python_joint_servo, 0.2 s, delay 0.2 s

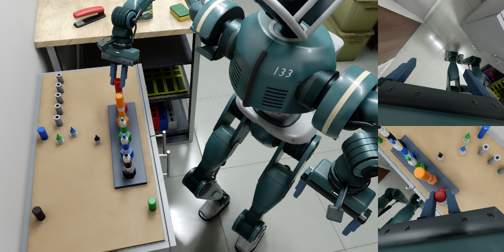R joints 72 117 -78 134 -83 56 -8, 304 -403 162, 39 19 -90, 42 -91 0, 23. L joints -2 111 23 129 -61 92 -136, 298 320 277, 0 0 -100, 0 -100 0, 110. Torso joints 373. Base. Camera 751 322 939, -48 -43 -77, -70 71 4
right.servo_j([1.262, 2.046, -1.355, 2.346, -1.445, 0.984, -0.145])
right.gripper.move(0.023)
left.servo_j([-0.028, 1.930, 0.397, 2.257, -1.064, 1.608, -2.368])
left.gripper.move(0.110)
torso.move(0.373)
base.move(0.000, 0.000, 0.000)

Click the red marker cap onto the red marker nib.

right.servo_j([1.227, 2.030, -1.421, 2.333, -1.500, 0.907, -0.146])
right.gripper.move(0.000)
left.servo_j([-0.043, 1.948, 0.405, 2.252, -1.057, 1.596, -2.368])
